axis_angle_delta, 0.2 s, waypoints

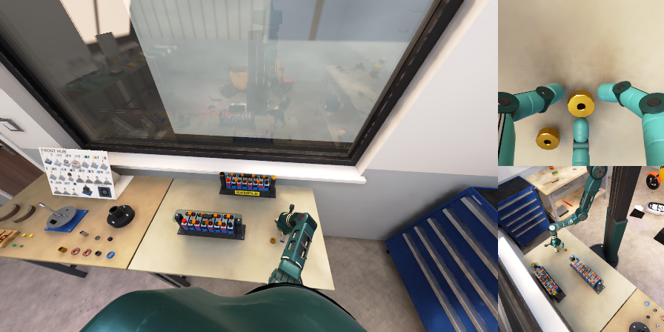R 488 93 868, -1 0 -100, -30 -95 0, 42, tips 0 -30 152, 25 15 153, -25 15 152. Base. Head 34 46. Camera 97 45 1730, 57 39 -72, 56 -83 0

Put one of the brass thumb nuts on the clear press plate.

position: 0.0 0.0 -0.1; rotation: -0.08 -1.00 -0.06 0.1; gripper: 4.2; thumb: 0.0 0.0 0.0; index: 0.0 0.0 0.0; middle: -0.1 0.0 0.0
base: 0.0 0.0 0.0
